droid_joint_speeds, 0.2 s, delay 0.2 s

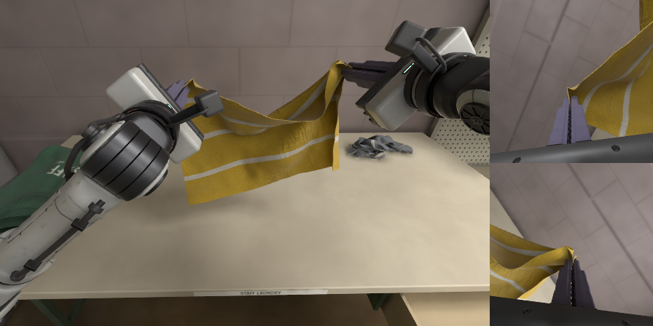R joints 56 35 -25 122 24 -77 -11, 618 -198 1240, 98 16 -15, 21 -67 72, 3. L joints 57 23 -47 122 -10 -87 -5, 608 122 1211, 100 3 -3, -1 -55 -84, 2. Torso joints 358. Base. Head 0 34. Camera 159 0 1346, 83 0 -56, 0 -100 0

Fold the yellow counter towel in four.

[-0.76, -0.17, 0.12, 0.22, -0.41, 0.53, 0.46, 0.97, 0.61, -0.17, 0.05, -0.37, 0.42, -0.29, -0.60, 0.97, 0.000, 0.000, 0.000, 0.00, 0.00, 0.00]
